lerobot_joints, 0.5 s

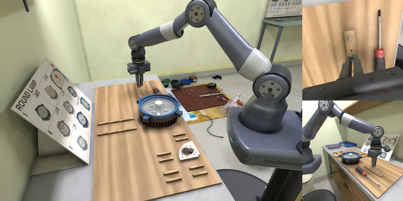R joints 23 57 54 0 68 -146, 606 -236 64, 0 0 -100, -84 -54 0, 8. Torso joints 501. Camera 384 696 545, 15 -84 -52, -99 -16 -2
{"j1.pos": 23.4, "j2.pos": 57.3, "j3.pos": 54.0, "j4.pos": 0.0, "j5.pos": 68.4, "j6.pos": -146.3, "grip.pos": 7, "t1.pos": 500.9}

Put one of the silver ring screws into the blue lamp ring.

{"j1.pos": 18.6, "j2.pos": 40.7, "j3.pos": 75.4, "j4.pos": 0.5, "j5.pos": 64.2, "j6.pos": -152.5, "grip.pos": 0, "t1.pos": 500.9}
